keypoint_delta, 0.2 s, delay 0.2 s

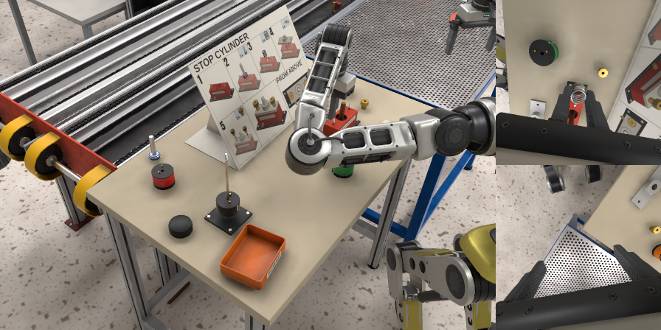R 610 687 1204, 0 100 0, -99 0 -17, 110. L 204 764 1016, 0 100 0, -78 0 63, 23. Base. Camera 1699, 0 68 73, 100 0 0

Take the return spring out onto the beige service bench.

R500500500 L483538476504500497497499504 B500500500
